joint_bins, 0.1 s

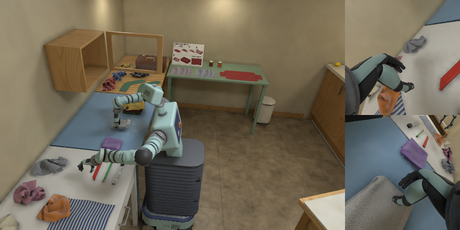R joints 62 67 -41 111 122 -93 -6, 477 -203 40, -2 -22 -98, 6 97 -22, 32, tips 13 17 104, 18 61 106, 4 62 105. L joints 49 120 -48 127 69 -31 67, 495 397 122, 21 -1 -98, -98 5 -21, 42, tips 13 -12 105, 18 -67 105, 4 -67 105. Torso joints 149. Base. Camera -80 1422 1227, 6 -84 -54, -99 -10 5

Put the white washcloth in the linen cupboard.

128 126 126 128 125 127 127 100 128 128 128 128 128 128 128 128 128 128 128 128 128 128 128 128 134 128 128 128 128 128 128 128 128 128 128 128 128 128
